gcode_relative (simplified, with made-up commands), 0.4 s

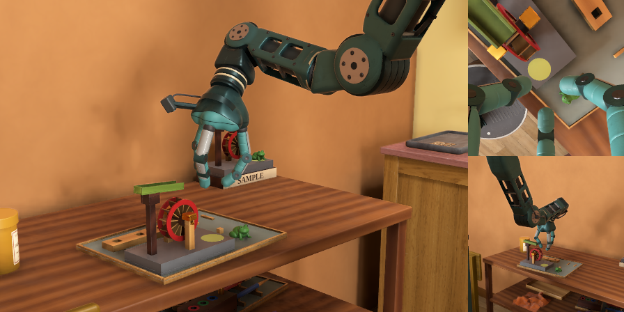R 466 211 137, 8 12 -99, 63 -78 -4, 34, tips 0 -25 152, 22 13 152, -22 12 152. Camera -563 690 412, 87 -44 -21, -45 -89 0

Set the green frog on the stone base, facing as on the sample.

G91 G1 X21.8 Y-57.4 Z-54.0 A2.9 B0.1 C-5.6 S35.5
